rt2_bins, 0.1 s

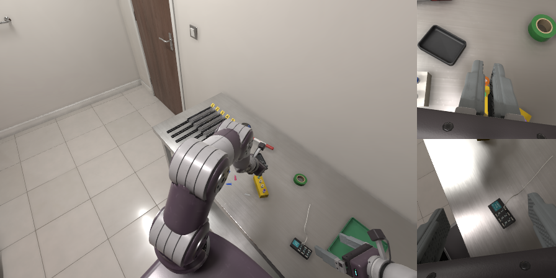R 380 -126 1080, 25 63 -74, 89 -45 -8, 94. L 565 212 982, 70 -17 -69, -24 -97 0, 11. Camera 0 51 1764, 50 44 -75, 67 -75 0

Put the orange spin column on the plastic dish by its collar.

0 128 128 128 128 128 128 0 141 139 126 128 129 129 230
